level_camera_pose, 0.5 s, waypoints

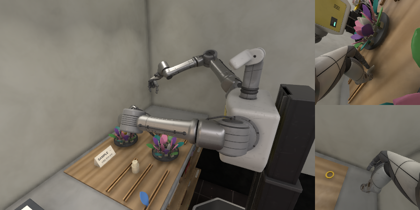R -47 389 1253, 0 100 0, -73 0 68, 34, tips 13 16 134, 16 86 135, 7 48 80, -11 44 71. L -34 607 915, 25 90 36, -85 3 53, 9, tips 16 -33 134, 17 -68 136, 7 -47 80, -11 -43 71. Base. Camera 641, -1 38 92, 100 3 0
R488597563500600500427500568034t500500500i500500500m500500500r500500500 L491652479525590536415503553009t500500500i500500500m500500500r500500500 B500500500

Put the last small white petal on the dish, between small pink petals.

R488597563500600500428500569034i500500499m500500499 L491652479525590536415503553000t500494500i500507500 B501500500
